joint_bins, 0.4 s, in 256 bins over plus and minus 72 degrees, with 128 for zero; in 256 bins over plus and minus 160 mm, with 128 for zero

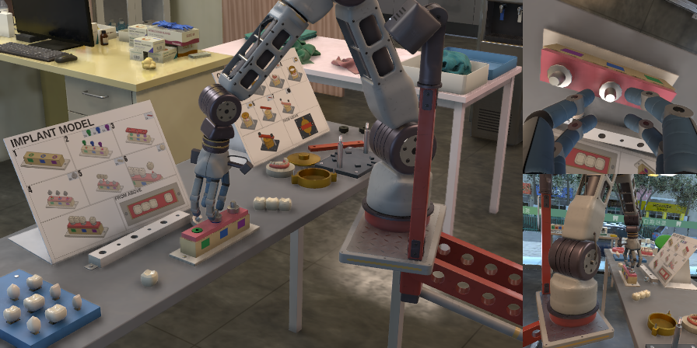R joints -36 18 121 -8 36 -48, 693 260 86, 13 -1 -99, -1 100 -1, 35, tips 18 -25 146, 18 26 146, -18 26 146, -18 -25 146. Torso joints 369. Base. Camera 82 1785 826, 28 -88 -37, -95 -30 0

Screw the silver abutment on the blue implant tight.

131 128 129 148 126 32 71 128 128 128 128 128 128 128 128 128 128 128 128 128 128 128 128
